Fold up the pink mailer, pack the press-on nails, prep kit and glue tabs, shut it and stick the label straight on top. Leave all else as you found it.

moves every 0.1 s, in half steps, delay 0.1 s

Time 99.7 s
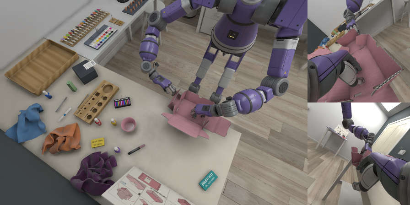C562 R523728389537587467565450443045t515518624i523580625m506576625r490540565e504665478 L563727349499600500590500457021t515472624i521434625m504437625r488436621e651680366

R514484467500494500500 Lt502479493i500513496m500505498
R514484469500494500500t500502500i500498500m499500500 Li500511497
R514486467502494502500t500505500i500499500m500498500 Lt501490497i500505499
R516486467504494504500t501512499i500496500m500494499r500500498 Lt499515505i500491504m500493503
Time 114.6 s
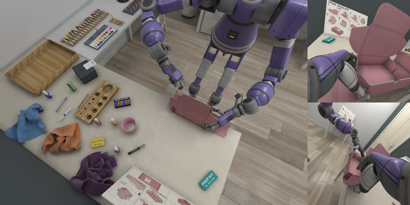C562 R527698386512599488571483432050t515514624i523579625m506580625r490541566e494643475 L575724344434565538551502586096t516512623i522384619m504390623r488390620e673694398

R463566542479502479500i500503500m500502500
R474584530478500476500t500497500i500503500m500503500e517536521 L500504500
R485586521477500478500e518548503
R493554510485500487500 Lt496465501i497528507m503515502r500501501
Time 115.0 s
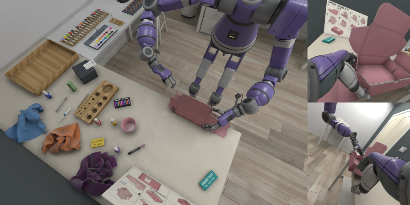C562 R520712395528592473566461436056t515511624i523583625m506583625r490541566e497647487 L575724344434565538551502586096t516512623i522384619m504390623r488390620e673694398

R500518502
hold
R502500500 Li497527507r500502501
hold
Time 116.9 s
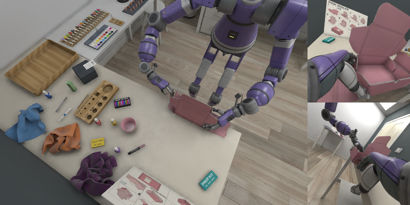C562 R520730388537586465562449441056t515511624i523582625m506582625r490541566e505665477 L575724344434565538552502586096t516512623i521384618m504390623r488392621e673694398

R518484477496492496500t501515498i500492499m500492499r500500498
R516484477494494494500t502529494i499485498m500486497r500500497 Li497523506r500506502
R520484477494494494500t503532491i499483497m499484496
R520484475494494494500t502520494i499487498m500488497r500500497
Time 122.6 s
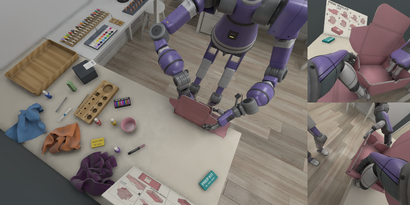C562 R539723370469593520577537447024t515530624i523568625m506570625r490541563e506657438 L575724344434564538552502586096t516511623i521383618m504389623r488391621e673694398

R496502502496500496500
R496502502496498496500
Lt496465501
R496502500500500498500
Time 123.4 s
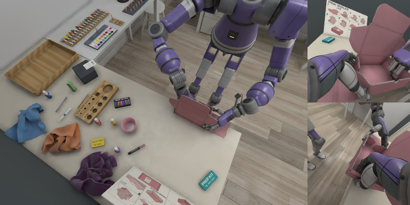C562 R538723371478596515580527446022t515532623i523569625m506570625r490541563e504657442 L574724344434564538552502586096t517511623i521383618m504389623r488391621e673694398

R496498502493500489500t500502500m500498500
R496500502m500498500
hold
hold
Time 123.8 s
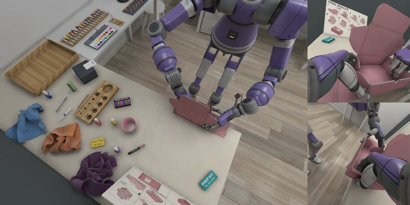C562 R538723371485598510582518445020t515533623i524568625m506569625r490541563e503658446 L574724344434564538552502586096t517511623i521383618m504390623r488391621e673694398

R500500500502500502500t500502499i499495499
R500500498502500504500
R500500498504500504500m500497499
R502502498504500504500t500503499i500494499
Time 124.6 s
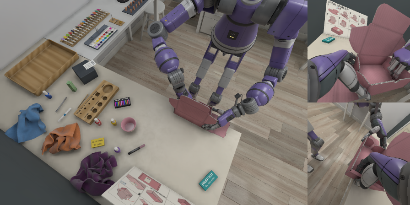C562 R539723370479597514580525446019t515533624i524566625m507567624r490541562e504658443 L574724344434564538552502586096t517511623i521383618m504389623r488391621e673694398

R502502498504500506500t500502499i500499500m500499500
R502504498506498506500t500501500i501500500m500500499r500500501
R504506496509498513500t500500499i500501500m500501500
R504510496513500519500t500502499i500499500m500500499
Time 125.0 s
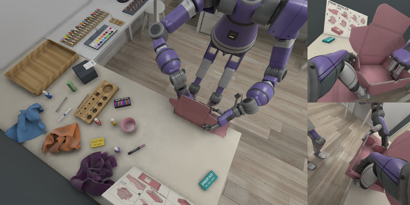C562 R539723370475595517579530447021t515531624i524566625m507567624r490541562e505657441 L574724344434564538551502586096t516511623i521383618m504389623r488391621e673694398

R502508498513500519500t500503499i500499500m500499500
R500506500509500513500t500506499i499497499r500499503
R498506502t502524493i498489497m499491498r500499501
Rt504540482i497481493m499483494r500500498
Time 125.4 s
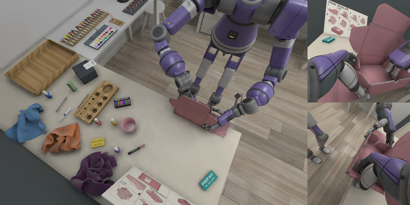C562 R539724370465591523576542449026t515527624i524566625m507569624r490540564e507657435 L574724344434564538551502586096t517511623i521383618m504389623r488391621e673694398

R496506502t505544478i497478492m499480492
R498506502502500502500t505539480m499480492r500500497
R504504498500500500500t505532483i498483493r500500497
R504504498t505532483r500501497
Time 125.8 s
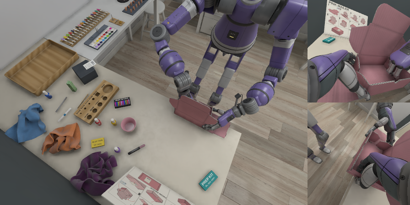C562 R538724371465591523576542449006t516538621i523559623m507561622r490541561e507657436 L575724344434565538551502586096t516511623i521383618m504389623r488391621e673694398

R502504498500500500500i497485494m499487494r500501497
R502504500500500498500r500501497
hold
hold
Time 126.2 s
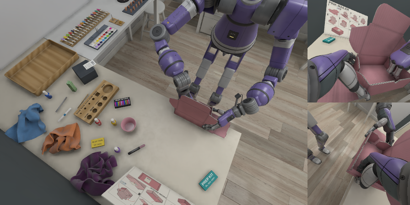C562 R538724371467592522576540449006t516538621i522559623m507561622r490542557e507657437 L575724344434565538551503586096t516511623i521383618m504389623r488391621e673694398

Rr500501499
R502504500500500500500
R500502500494500494500
R498502502489500485500
R498500504485500479500t504534482i498482493m499483492
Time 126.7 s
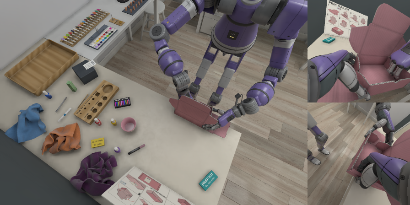C562 R538724371469593521577537448006t516539621i522559623m506561622r490543556e506657438 L575724344434564538551503586096t516511623i521383618m504389623r488391621e673694398

R496498504485500479500
R496498504485500477500i498480492
R494498504485500477500
R492498505485500477500e492502534
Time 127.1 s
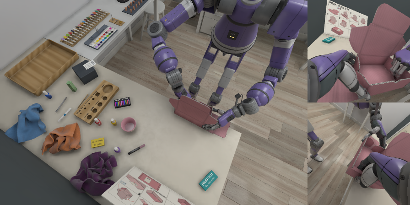C562 R538724371484598510582518446004t515540622i523558624m509559622r490544556e504659446 L575724344434564538551502586096t516511623i521383618m504389623r488391621e673694398

R492498505487502479500i497483493
R494500502491502485500
Rt505535480i496485493r500499499
hold
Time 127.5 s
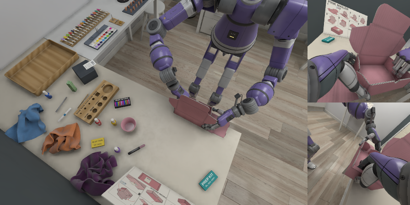C562 R537723371497600501584503446003t516538622i525557624m509557622r490544557e503659452 L574724344434564539552502586096t516511623i521383618m504389623r488391621e673694398

R496500502500504496500
hold
R496502500
Rt504532482i498486493 Lt495469501i499517506m502516502
R498506500t503527487i499489495m497489494 Lt494476501i499513505m502514502
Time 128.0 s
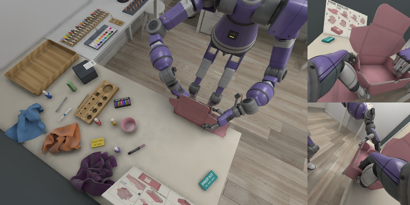C562 R537723371497600501584503445003t516539622i523557624m509557622r489544557e502659452 L574724344434564539552502586096t516511623i522383618m504389623r489391621e673694398

R498510502t502523490i499491496m497491495 Lt494481501i499512504m502512502
R498514502500504496500t502521491i499493497m497492495 Lt495484501i499514505m502511502r499506502
R498516502t502519492i499494498m498493496 Lt496490501i499510504m501508501r499505501
R498514502t502518493i499495498m499494497 Lt498496501i500504502m500503501r500502500
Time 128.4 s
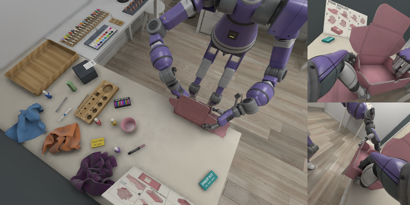C562 R538723371497600500583503445004t516538623i524557624m507557622r489544556e503660452 L574724345434564538552502586096t516511623i522382617m505389623r489391621e673694398

R498508502t501517493i499496498m499495497 Lt500501500i500499500m500499500r500499500
R498504502t501516494m499496498 Lt498497501i499505502m499501500r499501500
R498498502t501514495i499497499m499496498 Lt499494501m500501500
R498496502t501511496i500498499m500497498 Lt500498500i500503501m500501500r499501500
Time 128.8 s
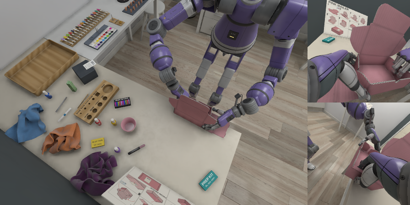C562 R538723371497600501583503445005t515538623i523557624m506558622r489544556e502660452 L575724344434564538551503586096t517513622i522382617m504389623r489391621e673694399

R498492500t501508498i500498500m500497499 Lt500501499i501499499m500499499r500499500
R500490500t500502499i500499499m500498499r500500501 Lt500502499i501498499m500497499r500498499
R500490500t500499500i500500499m500500499 Lm500498499
R500492500t500498500i500501500m500500499r500501500 Lt499502499i500498499m500497499r500498499
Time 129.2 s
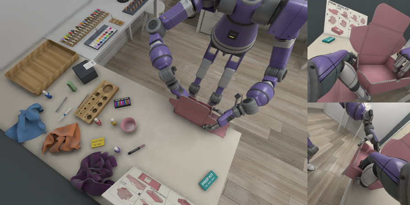C562 R537722372498600501583502444006t515538623i524559624m506559623r490544556e502659453 L575725344434565538552503586096t517515621i522380616m504388622r489390620e673694398

R500488500t500499500i500499500 Lt499505498i500496497m500495497r500494496
R500476500t500499500i499500500 Lt499511494i499493493m500490493r499486490
R500462500t500497500i500502500m500502500 Lt500512493i499495495
R500456500i500503500 Lt498509495i499499499r498492494
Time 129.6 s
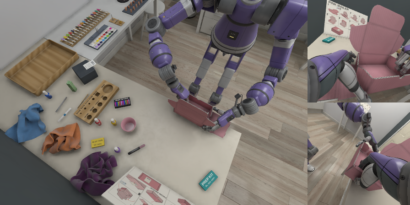C562 R537717372499600501583502444009t515536623i523559624m506560622r490545556e501658453 L575725344434565538552503586096t517522618i522375612m504381617r489381614e673694398

R498458500 Lt499504497i500503503r499498499
R482476499500500498500t500496500i500502500m500502501r500498504 Li500504503r499501500
R468496500498500498500t500496501i500503501m500502502r500497506
R474508500498500498500t500496501m500503502r500498505 Lr500501500
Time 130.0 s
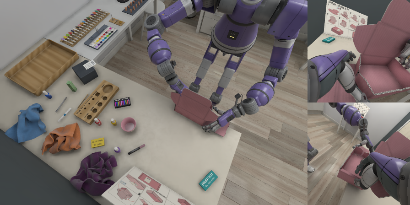C562 R535710371499600500583501444015t515532623i524562624m506562623r490543558e500655454 L575725344434564538551503586096t516529613i521377613m504378615r488377611e673694398

R492516501t500497501i500502501m500503502r500499505
R500516500i500501500r500499504
R500518500
R500522500i500503500r500499502
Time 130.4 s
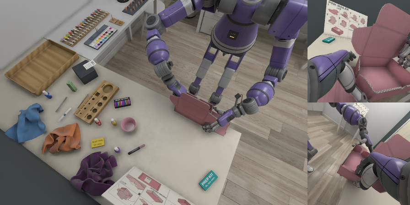C562 R533712371501600499583499444020t515529624i524563625m506565625r490541564e500655455 L575724344434564538551503586096t516529613i521378613m504378615r488377611e673694398

R498526502i500504501
Ri500505502
Ri500506502m501503502
Ri500507503
Ri500508503
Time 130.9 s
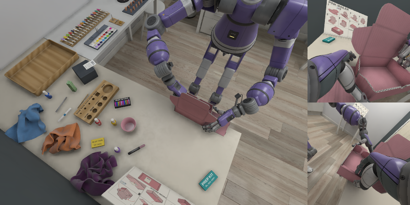C562 R533712371502600499583498444019t515528624i523562624m506564624r490540566e500656454 L575725344434564538551503586096t516529613i521378613m504378615r488377611e673694399

Ri500509503m501504503
hold
R496522502i500510503m500504503
R498512502
R498500502i501511503m500504503e496490498
R498488502i500501500
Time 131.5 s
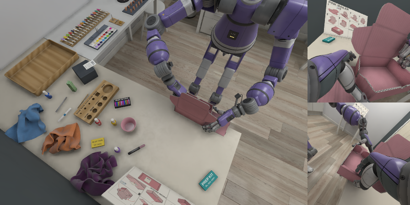C562 R533712371501600499583499444024t515528624i523571627m506565625r490540566e500656455 L575725344434564538551503586096t516529613i521378613m504378615r488377611e673694399

R498478500i500495499m500504502
R500484500i500493498m500499499
Rm500498498
R500500500
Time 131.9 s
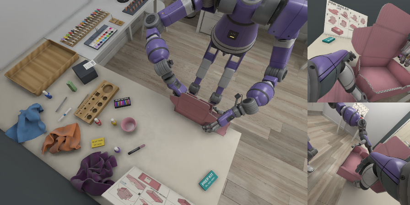C562 R533709371500600500583500444024t515528624i524567626m506568627r490540566e499653455 L575724344434564538552503586096t516529613i521378613m504378615r488377611e673694398

hold
R504498500t500497500i500502500m500502499 Lt499499500r500501502
R524496508500504500500m500502500 Lt500496502i500503501m500501500
R541496511498508502500t500498500m500501500 L506500498t500498501i500502502m500502502r500501501
R547502491487508507500 L537492486496496498500i500502501m500501500r500502501
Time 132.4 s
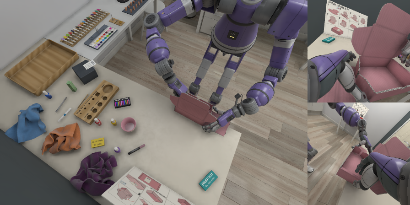C562 R535708372500600500582500443026t514526624i524567625m507568625r490540566e499653455 L575725344434565538552503586096t515528614i521378614m504378615r488377612e673694398

R543510463479506511500 L568484474492496497500t500493504i500504503m500502501r500505503
R539530456479504509500 L567484480488506493500t500499501m500504503
R531552462484502507500 L551488493485520487500t500497502i500503503r500505503
R518572473492502503500 L542490501483526485500i500503503m500503503r500504503
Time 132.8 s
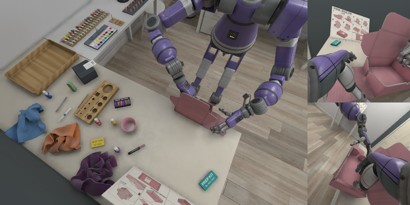C562 R544711366494599488579498439027t514526624i524568625m507568625r490540566e501657453 L586722340436569534552506585096t515523617i521382617m504380616r488382615e682690398

R511578483 L540490501481528485500t500498501i500504503m500504503r500504503
R507560492e515520489 L542490501481528485500t500498501i500506504m500505503r500504503
R502532498 L540488501483528487500t500495503i500507504m500505503r500505503
R500522500 L542488501483528485500t500494504i500506503m500505503r500505503
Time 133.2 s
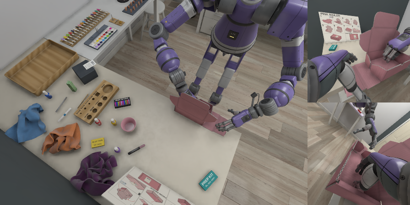C562 R547726362492599485579497438027t514526624i524568625m507568625r490540566e506664450 L596720340452580535569510572096t515521618i521387620m504385620r488386618e690684392

R500524502t501501500 L542490501483528485500t500495503i500507503m500504503r500506503
R500526502t501503500i499500500m500498500 L540492501483528485500t500494503m500505503r500505502
Rt501509499i499498500m500496499r500500498 L540492501483528485500i500504502m500505502r500506501
Rt502516497i499495499m499493498r500500497 L538492501483526485500i500503501m500506501r500505500
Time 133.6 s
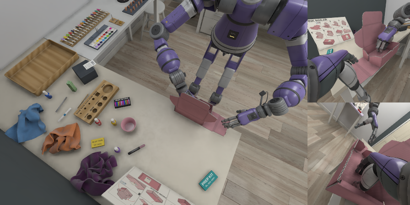C562 R547727361492598484579496438027t514524624i524566625m506567625r490540566e506664449 L606718341469590532584510554096t515515622i521394624m504391624r488393621e696677387

Rt503519495i499493498m499493497 L536492498485526487500t500496502i500503501m500505501
Rt503517496r500500497 L522494497491516491500m500504500
Rt501504499i500498500m501500500r500500497 Lt500497501
Rt499485504i502507503m501508503r500500504 Lt500498501i500497499m499500500
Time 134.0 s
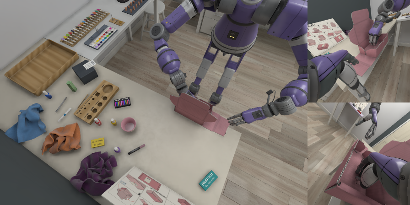C562 R549727361493598483579495439004t516541620i522561623m506560623r490540563e507665449 L614716341482595526592507538096t515511623i521400626m504397625r488398622e701671384

Ri502508504 Lt500492502i500502500m500502500
Ri502509504 Lt500499500i500498499m500501500
Rt500487503i502510503 Lt500496501i500498499
Rt500488503i502511503 Lt500503499m500499500
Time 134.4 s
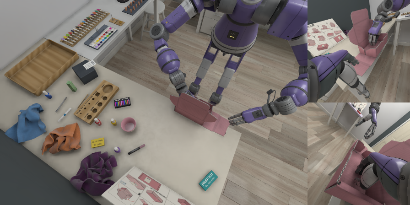C562 R548727361494598483579494438016t515533622i523562624m507567625r490540566e507665449 L614716341483595526592507538089t515505625i521403627m504399625r488398622e701671384

Rt500487503i502511503
R498502498500500500500t500486503i502512503
Rt500485503i502513503
Rt501489502i501509501
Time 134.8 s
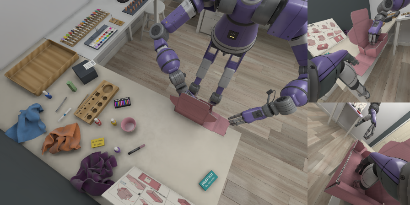C562 R548726360494598483579494439029t515525625i525571627m507568625r490540566e506665449 L614716341483595526592507538092t515508624i521403627m504398625r488398622e701671384

Ri499497499
Rt500493501i498493499
R496508504t500494501i499492499
R491520509502500502500t500495500i499496499 L498502502
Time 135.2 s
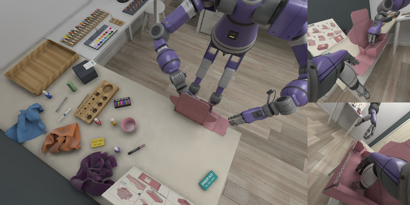C562 R548726360494598483579494438030t515524625i524570626m507568625r490540566e507665449 L614716341482595526592507538092t515508624i521403627m504398625r488398622e701671384

R487532513504500502500i500498499
R489534513t500495500 L498500502
R491532509504500500500t500493501
hold
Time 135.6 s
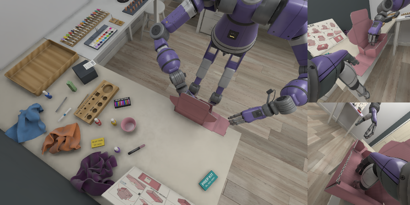C562 R548727361492598483579495438026t515527624i523568625m507568625r490540566e507665449 L614716342482595526592507538092t515508624i521403627m504398625r488398622e701671384

hold
hold
Rt501492502
Ri500498500
L496500500
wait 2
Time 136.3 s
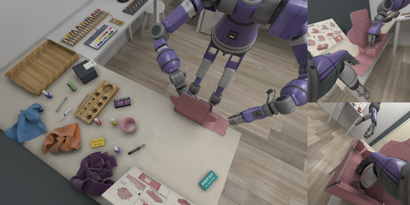C562 R548727361492598483578495438025t515527624i524568625m507568625r490540566e506665449 L614716342482595526592507538092t515508624i521403627m504398625r488398622e701671384

Rt501491503
hold
Ri501497501
Rt502489502i501498500 Lt500501500i501494498r500506501
Rt502488502 L498502496t500502499i502493498m501498500r500531496
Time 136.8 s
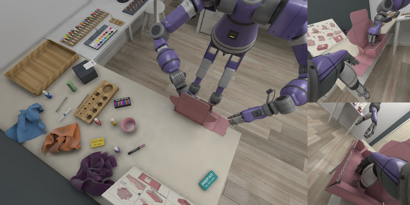C562 R547726361492598484578496438023t515529625i524566626m507568625r490540566e506665449 L614716342482595526592507538092t515508624i521403627m504398625r488398622e701671384

Lt500504499i503492498m502496500r501554475
Rt501488501 Li503493498m502496500r502553451
Rt502487501 Lr500531450
Ri499500500 Lr501508469
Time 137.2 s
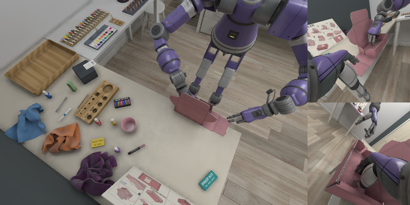C562 R548727361492598484578496438023t515528624i524566625m507568625r490540566e506665449 L614716342482595526592507538096t515512623i524395625m506395625r489457587e701671384

Li500499500r501501489
Rt502487502i499502501 Lr501500497
L502506496498506502500t500498500i500501500m500501500
Ri500503501 L515514491491516507500t500490503i500505502m500505501r500500497
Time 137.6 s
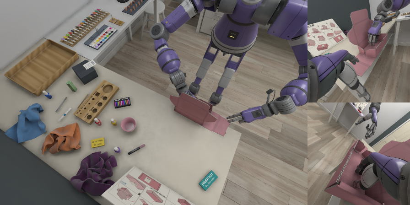C562 R548727361492598484579496438024t514527624i523565625m507568625r490540566e506665449 L614716342482595526593507537096t515512623i524395625m506394625r490460567e701671384

Rt503487502 L523520485485524511500t500497501i500503501m500504500r500500499
Ri500504501 L527522484481526513500t500493502m500502500
L527524484481526513500t500488502i500503501m500503500r500499499
Rt504487502i500505501 L525524484483526511500t500498500i500501500m500503500r500500501
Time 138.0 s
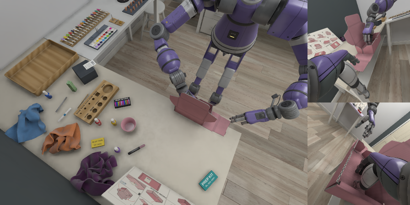C562 R548727361492598483579496439024t514527624i523565625m507568625r490540566e506665449 L619720339478596518596518519092t515505625i524399626m506398626r490460566e702671385

L525522484483526511500t500500499m500504500
Rt504486502i500506501 L525524486483526513500t500503498i500499499m500504500
Rt504486502i501505501 L525530484483526513500t500500499i500503499m500504500
Ri501505501 L521538483485526513500t500498500i500496499m500502500
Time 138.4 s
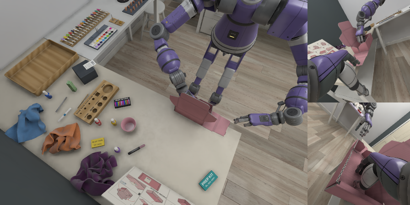C562 R548727361492598483579496439024t514527624i523566625m507568625r490540566e506665449 L625726336471595511596529497084t515502625i524404627m506403626r490460566e700674387

L513556483489524517500t500490501i500499500m500505500r500500498
Rt504485502i501506501 L497580484497520520500t500501500i500497499m500501500r500500499
L483586491501514518500i500501499m500499500r500499500
L470570500501510514500i500499499r500500501
